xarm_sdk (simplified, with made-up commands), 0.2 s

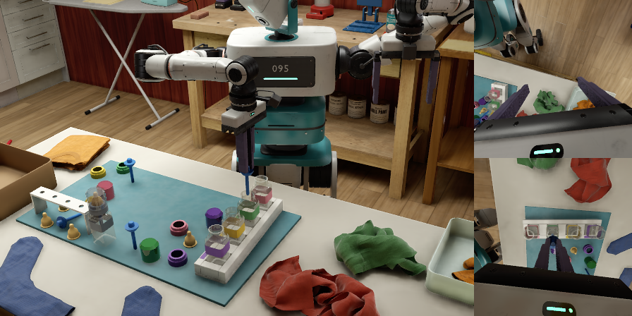R 471 -74 219, 0 0 -100, 87 -49 0, 15. L 288 333 331, 0 0 -100, 0 100 0, 128. Base. Camera 1699 81 916, -87 -13 -48, -12 99 -5
right.set_servo_cartesian([471.4, -73.8, 219.2, 179.8, 0.2, 60.8])
right.set_gripper_position(97)
left.set_servo_cartesian([287.6, 333.2, 330.7, -180.0, 0.0, -180.0])
left.set_gripper_position(850)
base.move(0.0, 0.0, 0.0)

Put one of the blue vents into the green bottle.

right.set_servo_cartesian([471.4, -73.6, 185.9, 179.9, 0.1, 60.8])
right.set_gripper_position(78)
left.set_servo_cartesian([287.9, 333.0, 330.7, -180.0, 0.0, -180.0])
base.move(-0.1, 0.0, 0.0)
